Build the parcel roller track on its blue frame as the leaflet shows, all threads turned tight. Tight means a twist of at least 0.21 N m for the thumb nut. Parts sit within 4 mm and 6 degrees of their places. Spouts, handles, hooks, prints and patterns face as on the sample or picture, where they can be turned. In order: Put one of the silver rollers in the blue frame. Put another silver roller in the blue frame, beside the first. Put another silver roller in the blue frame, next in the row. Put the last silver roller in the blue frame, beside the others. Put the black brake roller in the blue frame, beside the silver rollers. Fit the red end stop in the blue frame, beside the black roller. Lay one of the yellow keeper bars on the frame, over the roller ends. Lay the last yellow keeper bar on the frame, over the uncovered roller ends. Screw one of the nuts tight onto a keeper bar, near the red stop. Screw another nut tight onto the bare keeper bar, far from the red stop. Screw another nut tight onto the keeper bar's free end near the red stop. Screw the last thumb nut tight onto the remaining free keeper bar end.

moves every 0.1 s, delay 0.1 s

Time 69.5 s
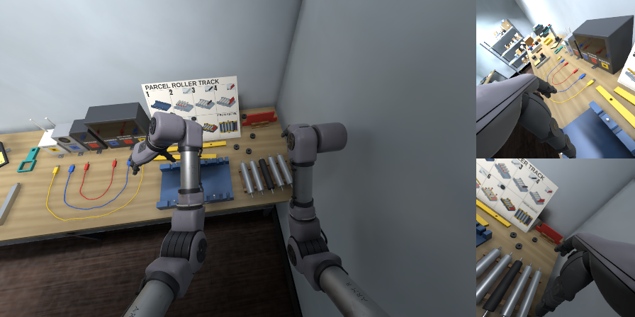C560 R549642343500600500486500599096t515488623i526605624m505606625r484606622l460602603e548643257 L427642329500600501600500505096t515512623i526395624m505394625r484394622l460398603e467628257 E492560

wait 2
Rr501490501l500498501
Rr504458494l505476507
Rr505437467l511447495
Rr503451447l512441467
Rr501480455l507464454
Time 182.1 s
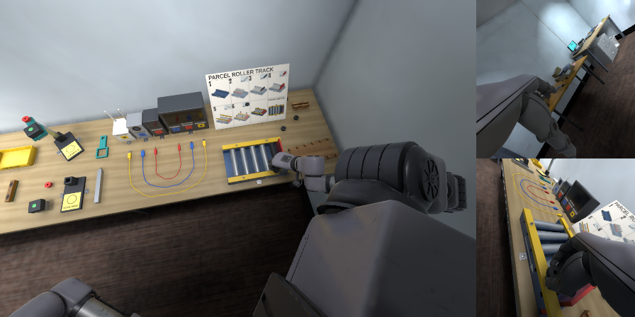C567 R547709318499600500417500556021t515528624i522564625m505564625r488543555l472540551e627616273 L380658163504589455536541584096t515512623i526395624m505394625r484394622l460398603e461645177 E440568

R500508500
hold
Rt502513497i500495499m500491496
hold
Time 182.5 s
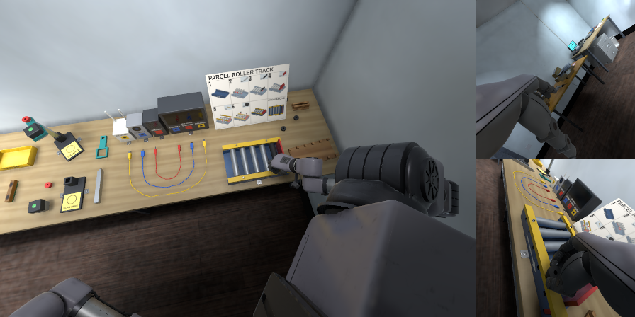C567 R547712318499600500417499556021t515528624i522563625m505564625r488543555l472540551e625619270 L380658163504589455536541584096t515512623i526395624m505394625r484394622l460398603e461645177 E440568

hold
R500501500500503500500
R500501500500505500500t501512497i500497499m500492497
R500501499500508500500
R500501500500512499500t501511497
R500501500500522499500
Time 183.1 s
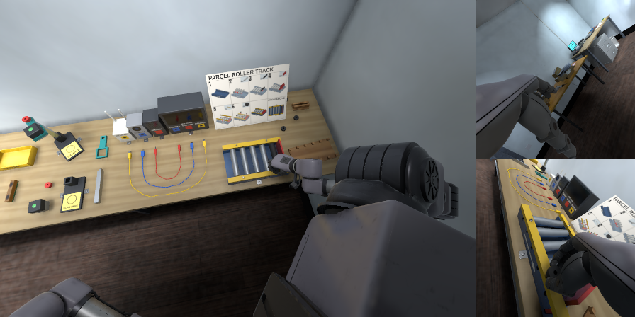C567 R547712318499600500421499561021t515527624i522563625m505564625r488543555l472540551e624620269 L380658163504589455536541584096t515512623i526395624m505394625r484394622l460398603e461645177 E440568

R500501500500532500500
R500501500500544500500
R500501500500553500500
R499501500500557500500
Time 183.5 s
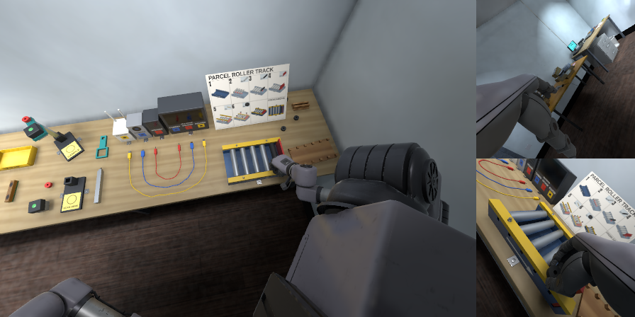C567 R547712319500600500454500589021t516527624i522563625m505564625r488543555l472540551e618626258 L380658163504589455536541584096t515512623i526395624m505394625r484394622l460398603e461645177 E440568

R500501500500558500500
R500501499500559499500
R500501499500557499500
R500501499499558499500
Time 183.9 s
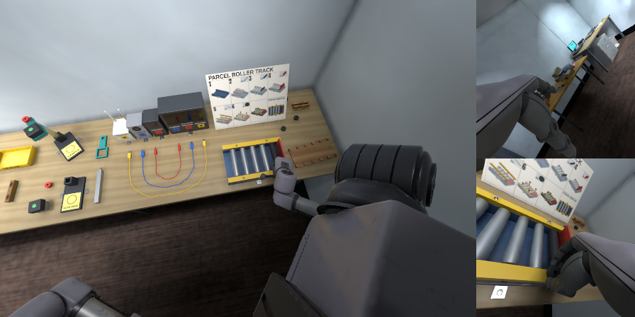C567 R547712319499600500534500594021t515528624i522563625m505564625r488543555l472540551e600639247 L380658163504589455536541584096t515512623i526395624m505394625r484394622l460398603e461645177 E440568

R500501499499557499500
R499501499499551499500
R499500498499544499500
R499500498499527499500
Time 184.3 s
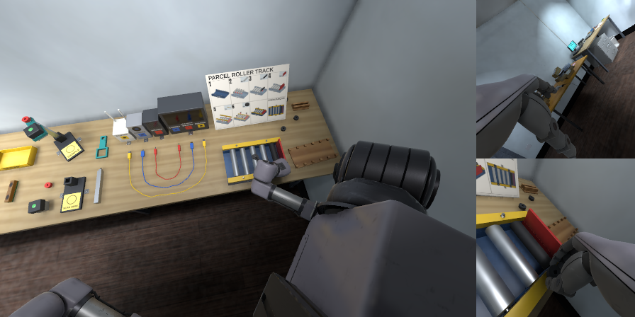C567 R547712320499600501591500542021t516528624i522564625m505565625r488543555l472540551e584648255 L380658163504589455536541584096t515512623i526395624m505394625r484394622l460398603e461645177 E440568

R499500499499511500500t500509498m500491496
hold
hold
R499500499500500500500
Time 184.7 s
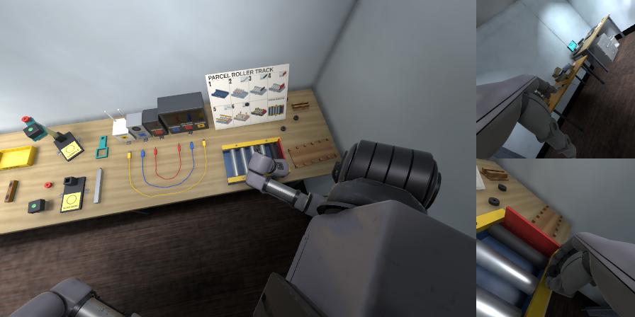C567 R548712320500600500598500519021t516528624i522564625m505565625r488543555l472540551e582650261 L380658163504589455536541584096t515512623i526395624m505394625r484394622l460398603e460645177 E440568

hold
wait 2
R499500499499498500500t500508498i500497499m500492497
R499501499499495500500t500503499i500499500m500497499
R499501499500492500500t500499500i500501500m500501500
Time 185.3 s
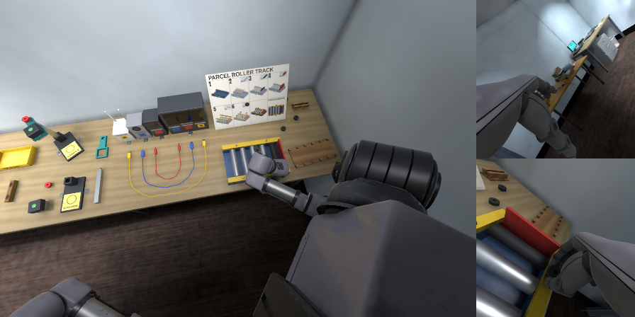C567 R548712320500600500598500521021t516528624i522564625m505565625r488543555l472540551e582650260 L380658163504589455536541584096t515512623i526395624m505394625r484394622l460398603e460645177 E440568

R499500499500488501500
R499500499500478501500i500501500m500501500
R499501499500467500500t500499500
R499501499500457500500t500497500i500502500m500502500
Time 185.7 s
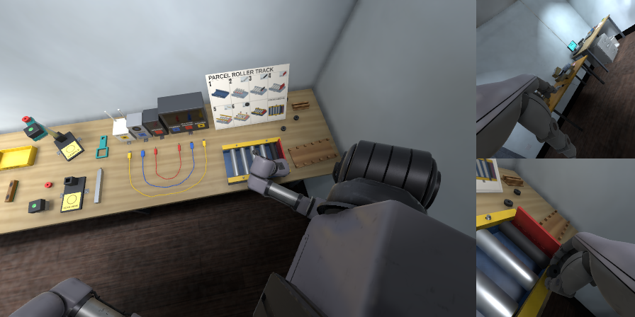C567 R547712320500600500592500539025t516527624i522566625m505567625r488543555l472540551e584648256 L380658163504589455536541584096t515512623i526395624m505394625r484394622l460398603e461645177 E440568

R499500499500447500500t499496500i500503500m500503500
R499500500500442501500t500498500m500503499
R500500500501441501500r500500501
R500499500501442501500t499500500m500501500r500498505l500499504
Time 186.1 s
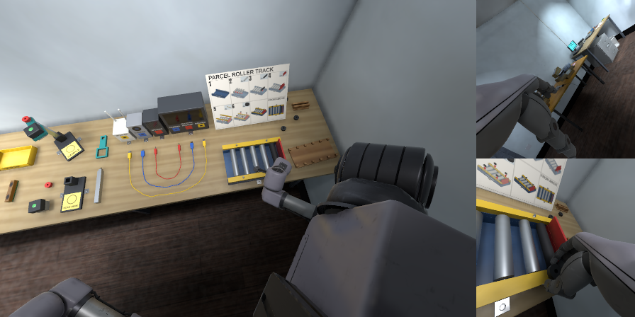C567 R547712319501600499545501589031t516523624i522569625m505570625r488543555l472540551e596641247 L380658163504589455536541584096t515512623i526395624m505394625r484394622l460398603e461645177 E440568

R501499499500441501500t499500500i500501500r500499505l501497505
R500499499500442501500r500499505l501498506
R500499499500443501500r500499505l500499504
R501500499500448501500r500499505l500500503
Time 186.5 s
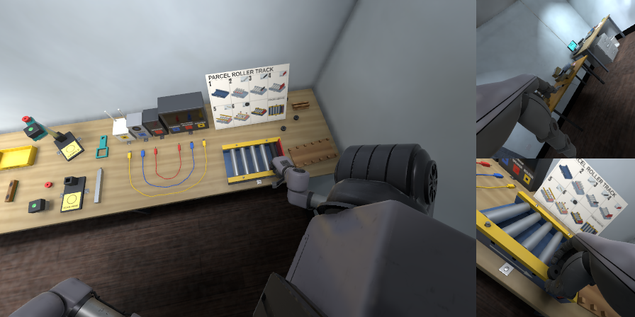C567 R547712319501600500465500593032t515523624i523570625m505571625r488541561l473538556e615628254 L380658163504589455536541584096t515512623i526395624m505394625r484394622l460398603e460645177 E440568

R501500500499454501500l500500502
R500500500499456501500
R500499501499459501500
R501499501500460500500
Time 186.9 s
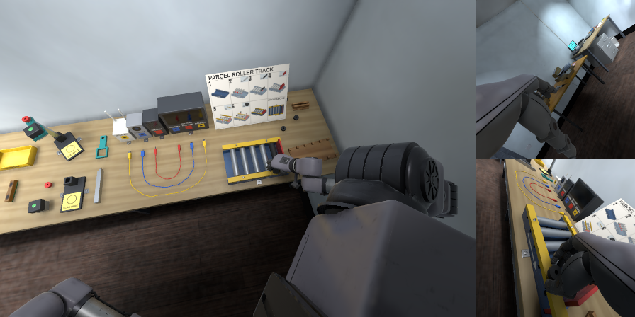C567 R547712318500600500413500549032t515523624i523570625m505571625r489540566l473538559e625618273 L380658163504589455536541584096t515512623i526395624m505394625r484394622l460398603e460645177 E440568

R501499501500459500500
R501500500499459500500
R500500500499458499500
R500499500499455499500
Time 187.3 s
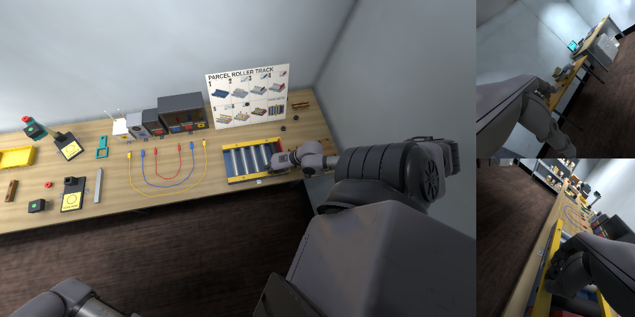C567 R547713318500600501400500492032t515523624i523570625m505571625r489540566l473538559e626609297 L380658163504589455536541584096t515512623i526395624m505394625r484394622l460398603e461645177 E440568

R500499500499447500500
R500498500499443500500
R500499500498442499500
R501500500499441499500
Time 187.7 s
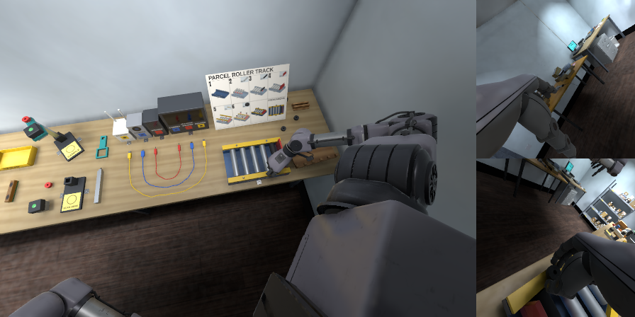C567 R548712318499600502429501429032t515523624i523570625m505571625r489540566l473538559e617610312 L380658163504589455536541584096t515512623i526395624m505394625r484394622l460398603e461645177 E440568

R501500501499441499500
R501499501500446498500
R500499501500451498500
R500499501500465498500
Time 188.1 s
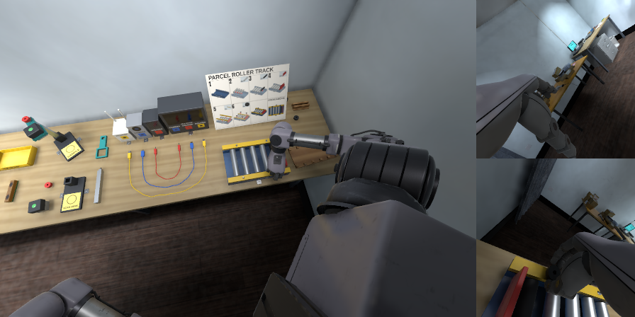C567 R548712318498600500504500400033t515523624i523570625m505571625r489540566l473538559e605628305 L380658163504589455536541584096t515512623i526395624m505394625r484394622l460398603e461645177 E440568

R500500501500484498500
hold
hold
hold
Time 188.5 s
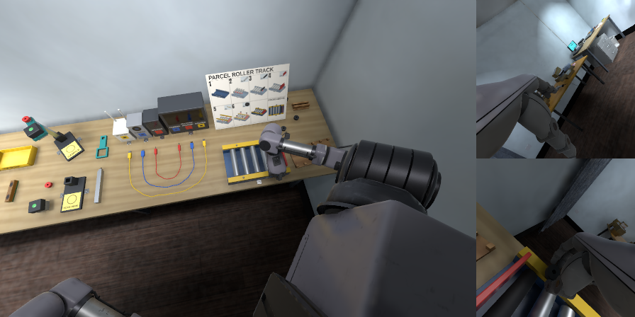C567 R548712319499600500535500406033t515523624i523570625m505571625r489540566l473538559e598637299 L380658163504589455536541584096t515512623i526395624m505394625r484394622l460398603e461645177 E440568

R500500501500502500500t500503500i500497500m500496500
R501500501500505500500t500504500i500495500m500495500
R501500501500509499500t500504500m500495500
R501500500500513500500t500499500i500495500m500495500
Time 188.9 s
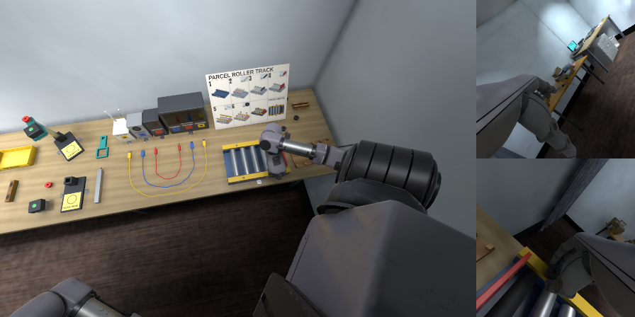C567 R548712319499600500532500405028t515525624i522568625m505567625r489540566l473538559e598636300 L380658163504589455536541584096t515512623i526395624m505394625r484394622l460398603e461645177 E440568

R500500499500521500500i500495500m500495500
R501500499500532500500t500501500i500499500m500499500
R500500500500543500500t501507499i500499499m500498499r500500499
R499499500500553501500t501511498i500497499m500496498r500500497l500500497
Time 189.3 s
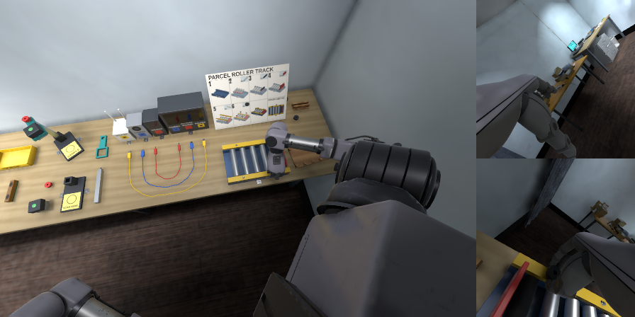C567 R548712319500600500502500400025t515524624i522563625m505564626r489540566l473538559e604629305 L380658163504589455536541584096t515512623i526395624m505394625r484394622l460398603e460645177 E440568

R499499500500557501500t501512497i500495498m500494497
R499499500500559501500r500500497
R499500500500555501500i499494498m500492497r500500497l500500498
R499500500501553501500l500500498
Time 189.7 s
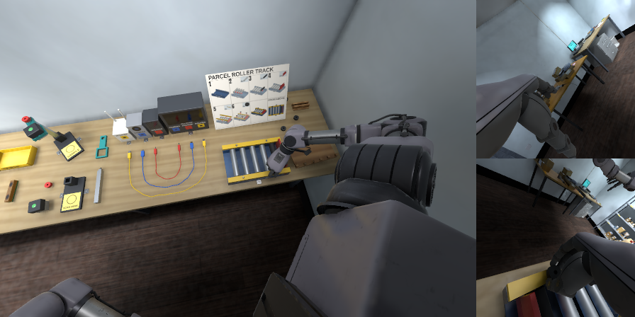C567 R548712318501600500431501428023t514527624i522564625m505565625r489540563l473538556e616610312 L380658163504589455536541584096t515512623i526395624m505394625r484394622l460398603e460645177 E440568

R499500500501549500500r500500497l500500498
R499499500501544501500l500501498
R500499500501541501500r500501497l500501498
R500499500501540501500
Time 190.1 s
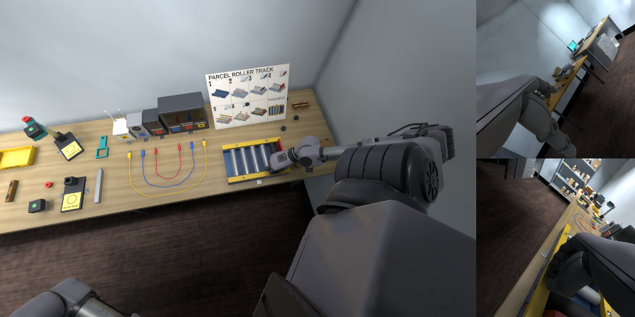C567 R548712318501600499401501489022t515527624i522564625m505565625r489540559l473538554e625608299 L380658163504589455536541584096t515512623i526395624m505394625r484394622l460398603e461645177 E440568

R499499500501540500500l500501498
R499499500501541500500r500501499
R499500500501543500500
R499500500501543500500
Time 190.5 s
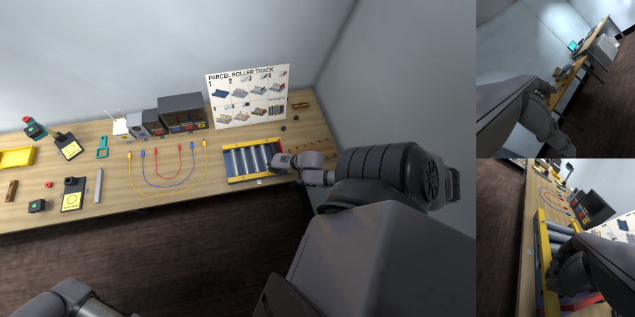C567 R547712319500600499411501545023t514527624i522564625m505565625r488541557l472539551e626617275 L380658163504589455536541584096t515512623i526395624m505394625r484394622l460398603e461645177 E440568

R500499500501547500500
R500499501501552500500
R500499501501556499500
R500499501501557499500
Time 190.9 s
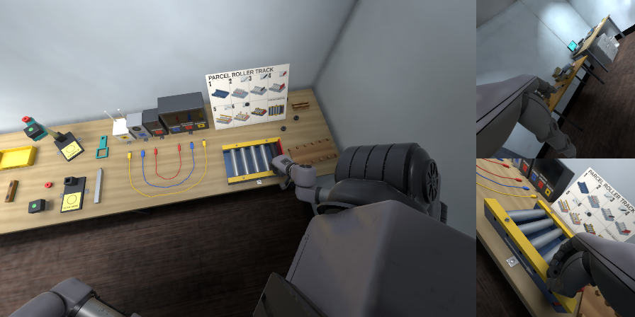C567 R547713319499600499459501591022t514527624i522564625m505565625r488542556l472539551e618626257 L380658163504589455536541584096t515512623i526395624m505394625r484394622l460398603e461645177 E440568

R500499500501559499500
R500499500500559499500
R500499500500559499500
R500499500500558499500
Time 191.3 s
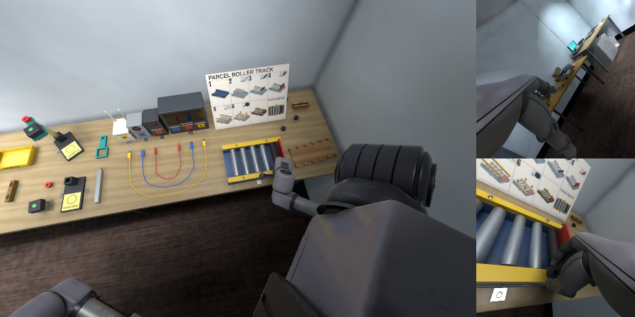C567 R547713320499600500539501592022t514527624i522564625m505565625r488542556l472539551e599639247 L380658163504589455536541584096t515512623i526395624m505394625r484394622l460398603e461645177 E440568

R500499499500556499500t502511498r500501499l500501500
R500498499499550499500
R499498499499540499500
R499498500499521498500
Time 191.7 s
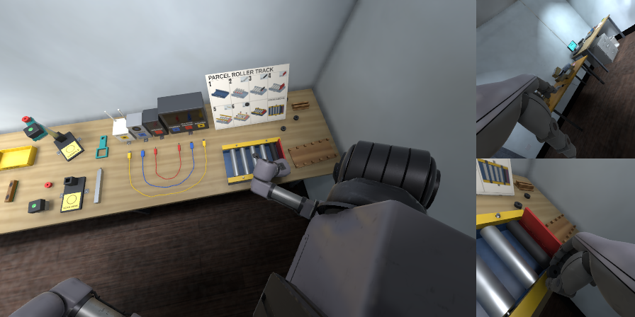C567 R548713320499600501593501537022t515527624i522564625m505565625r488543556l472540551e584648257 L380658163504589455536541584096t515512623i526395624m505394625r484394622l460398603e461645177 E440568

R499499500499508499500
hold
R499498499500500500500
Rt501509498i500495499m500494498
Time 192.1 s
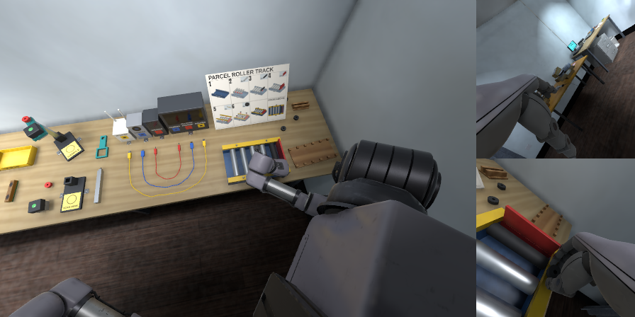C567 R548713320500600500598500518022t515527624i522564625m505565625r488543555l472540551e582649261 L380658163504589455536541584096t515512623i526395624m505394625r484394622l460398603e461645177 E440568

Rt501507498
R499499500500499500500t501504499i500497499m500496498
R499499500500497500500t500501500i500499500m500499500
R499499500500494500500t500499500i500500499m500500499
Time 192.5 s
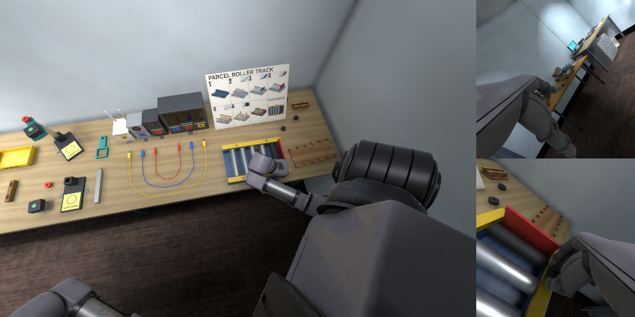C567 R548712320500600500598500520023t515527624i522565625m505565626r488543555l472540551e582649261 L380658163504589455536541584096t515512623i526395624m505394625r484394622l460398603e461645177 E440568

R499499500500491500500i500501500m500501500
R499499500500486500500t500499500
R499500500500476500500t500499500i500501500m500501500
R499501499500464500500t500496500i500503500m500503500
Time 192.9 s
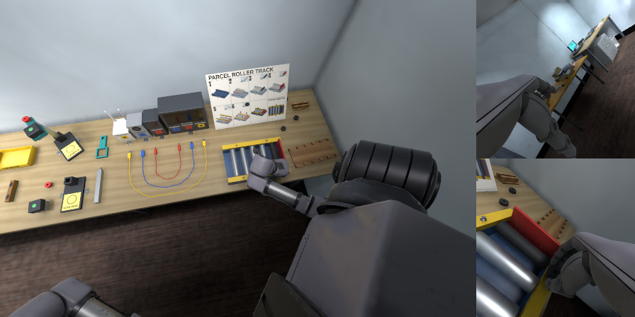C567 R548712320500600500595500532026t515526624i522566625m505567626r488543555l472540551e583649258 L380658163504589455536541584096t515512623i526395624m505394625r484394622l460398603e461645177 E440568

R500500499500453500500t500497500
R500500499500445500500m500503500r500499502l500499501
R501500499501443501500i500501500r500499505l500499504
R500500499501442501500i500501500r500499505l501498505
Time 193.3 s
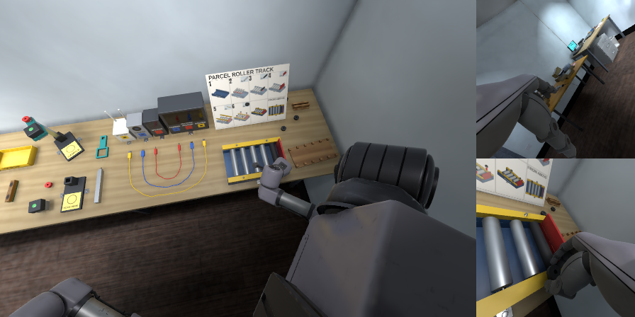C567 R547712320501600499558500582032t515523624i522569625m505570626r488543556l472540551e593643249 L380658163504589455536541584096t515512623i526395624m505394625r484394622l460398603e461645177 E440568

R500499499500442501500i500501500m500500499r500499505l500498505
R500500499500442501500r500499505l500499504
R501500499500442501500r500499504
R501500499500444501500r500499503l500500502
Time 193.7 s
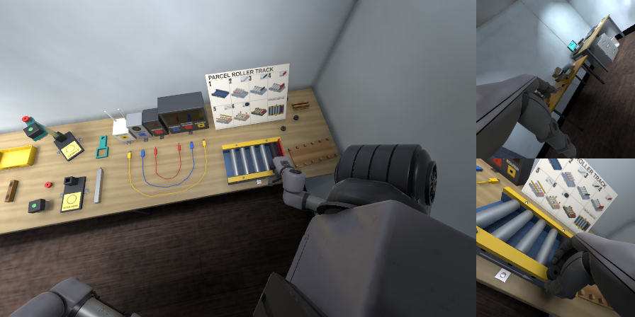C567 R547712319501600500479500598033t515523624i523570625m505571625r489541563l473538558e612630252 L380658163504589455536541584096t515512623i526395624m505394625r484394622l460398603e460645177 E440568

R501499500499450501500
R500499500499454501500
R500499500499458501500
R501500500500459500500
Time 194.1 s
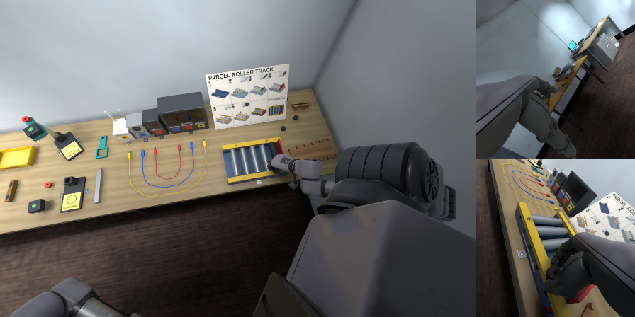C567 R547712319500600500418500557033t515523624i523570625m505571625r489540566l473538560e625619270 L380658163504589455536541584096t515512623i526395624m505394625r484394622l460398603e460645177 E440568

R501500500500460500500
R501500500500459500500
R501500500499459500500
R501500500499458499500
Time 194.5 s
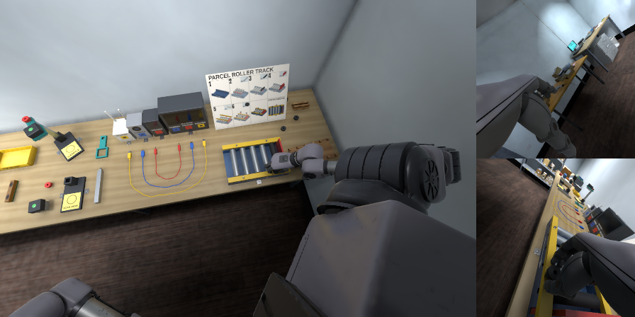C567 R547712318500600501400500503033t515523624i523570625m505571625r489540566l473538560e626611292 L380658163504589455536541584096t515512623i526395624m505394625r484394622l460398603e461645177 E440568

R500499500499454499500
R500499500499448500500
R500498501498443500500
R501499500499442499500
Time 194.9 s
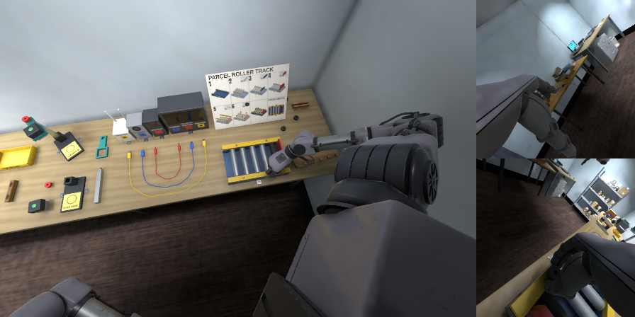C567 R548713319500600502419501441033t515523624i523570625m505571625r489540566l473538560e619608311 L380658163504589455536541584096t515512623i526395624m505394625r484394622l460398603e461645177 E440568

R501499500499442499500
R501500501499441499500
R500500502500446498500
R500500501500452498500
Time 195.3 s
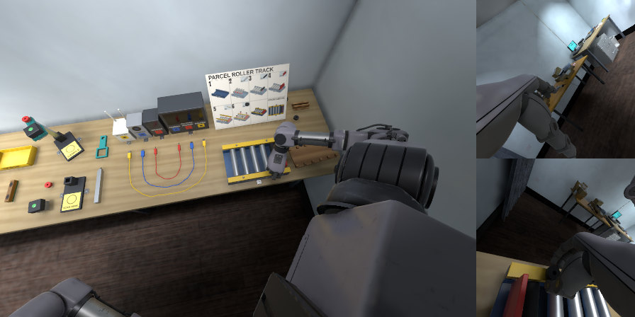C567 R548712319498600500489500401033t515522624i523570625m505571625r489540566l473538560e608624308 L380658163504589455536541584096t515512623i526395624m505394625r484394622l460398603e461645177 E440568

R500500500500470498500
R501499501500488498500
R502499502501497498500
R501500501
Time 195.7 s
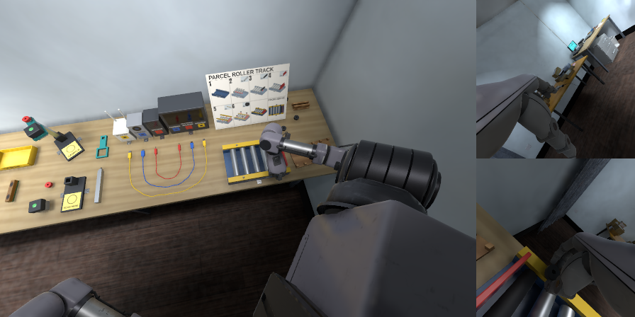C567 R548712319499600499534500406033t515523624i523570625m505571625r489540566l473538560e598636299 L380658163504589455536541584096t515512623i526395624m505394625r484394622l460398603e461645177 E440568

hold
hold
hold
R500500500500503500500t500503500i500498500m500498500
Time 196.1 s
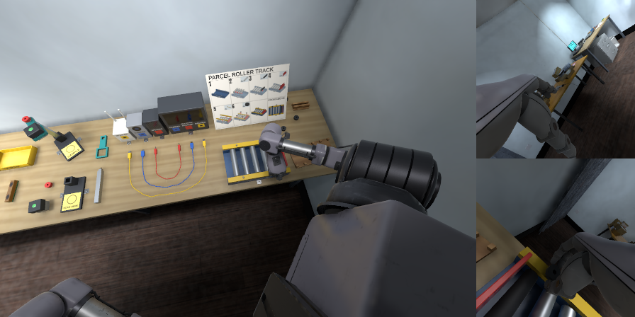C567 R548712319500600500535500406033t515523624i523570625m505571625r489540566l473538560e598637299 L380658163504589455536541584096t515512623i526395624m505394625r484394622l460398603e461645177 E440568

R500500499500505500500t500505500i500495500m500496500
R500500499500508500500t500505500m500496500
R500500500500512500500t500504500i500495500m500496500
R500500500500522500500t500499500i500495500m500496500
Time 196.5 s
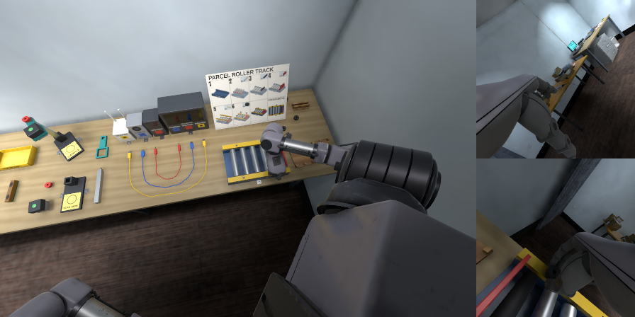C567 R548712319500600500526500403026t515526625i522566625m505567625r489540566l473538560e599635300 L380658163504589455536541584096t515512623i526395624m505394625r484394622l460398603e461645177 E440568

R501500499500532500500i500501500m500496500
R501500499500543500500i500501499m500495500
R500500500500553501500t501507499i500497499m500500499
R500500500500558501500t501513498i499494499m500499499r500500498l500500498
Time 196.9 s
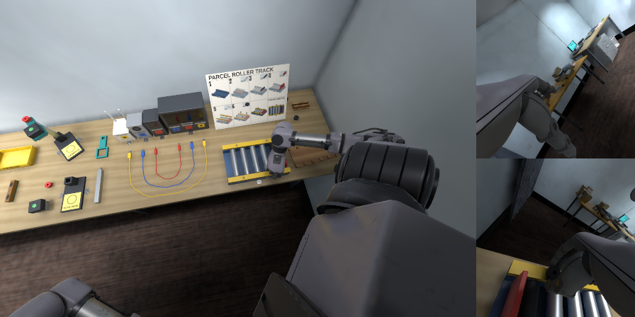C567 R548712319501600501476501403026t515524625i522566625m505563626r489540566l473538560e608625307 L380658163504589455536541584096t515512623i526395624m505394625r484394622l460398603e461645177 E440568

R500500500500558501500t501515497i499493499m500496498r500500497
R499500499500554501500t501512497m500494498r500500497l500500497
R499500499500552501500t502511497r500500497
R499500500501548501500r500500497l500500498
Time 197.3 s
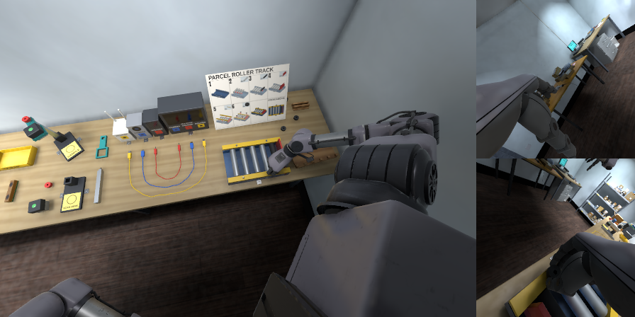C567 R548712318501600500413501450022t514528624i522564625m505565625r489540563l473538557e619608311 L380658163504589455536541584096t515512623i526395624m505394625r484394622l460398603e460645177 E440568

R499500500501545501500r500500497l500500498
R499500500501541501500
R499500500501540501500i499493498r500501497l500501498
R499500500501541500500
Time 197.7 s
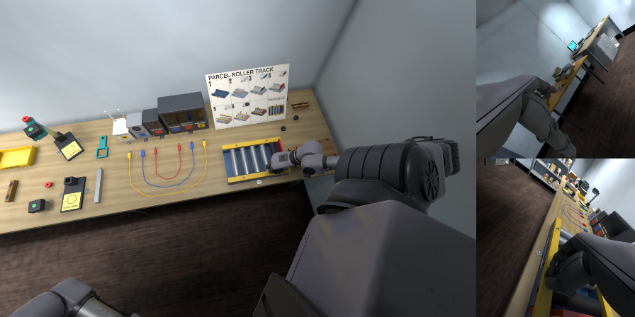C567 R548712319500600499401500510022t515528624i522564625m505565625r489540559l473538555e626610294 L380658163504589455536541584096t515512623i526395624m505394625r484394622l460398603e461645177 E440568

R499500500501541500500t501510497r500501498l500501498
R499500500501542500500
R499500500501544500500r500501499l500501498
R499500500501547500500
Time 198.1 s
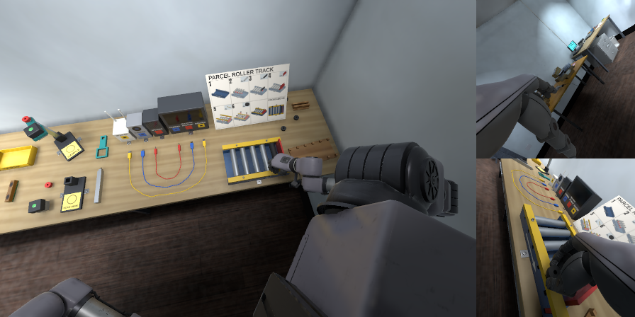C567 R547712319500600499423501564022t515527624i522564625m505565625r488541557l473539552e625619271 L380658163504589455536541584096t515512623i526395624m505394625r484394622l460398603e461645177 E440568

R499500501501553499500
R499499501501556499500
R499499501501559499500
R500499501501559499500
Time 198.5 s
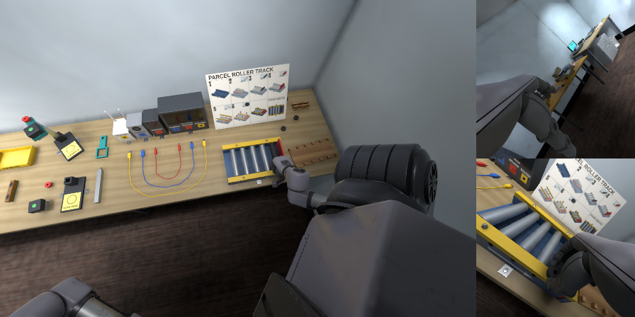C567 R547712319499600500487500599022t514527624i522563625m505565625r488542556l472540551e614630253 L380658163504589455536541584096t515512623i526395624m505394625r484394622l460398603e461645177 E440568

R500499500500559499500
R500499500500559499500
R500499500499558499500
R500499500499555499500
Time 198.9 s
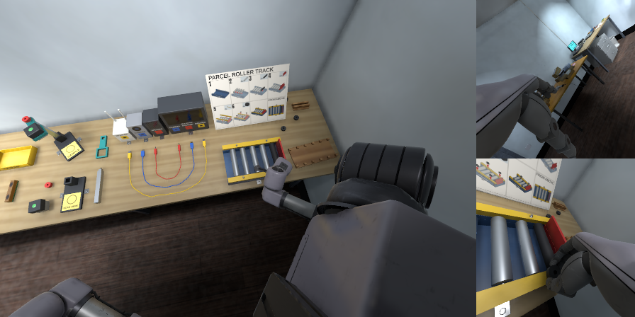C567 R547712320499600501566500576022t514527624i522563625m505565625r488542556l472540551e594642248 L380658163504589455536541584096t515512623i526395624m505394625r484394622l460398603e461645177 E440568

R500499500499551499500
R500499499499539499500
R499499499499522499500
R499499499
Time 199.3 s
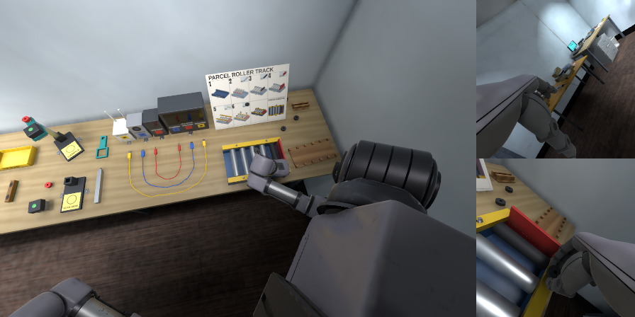C567 R548713320499600501598501521022t515527624i522563625m505565625r488542556l472540551e583649259 L380658163504589455536541584096t515512623i526395624m505394625r484394622l460398603e461645177 E440568

Rt501509498i500494498r500501499l500501499
Rt501510498m500494497
R499499499499499500500t501506499i500496499m500496499
R499499499499497500500t500501500i500499500m500499500r500499501l500499501
R499499499499494500500t500499500i500501500m500501500
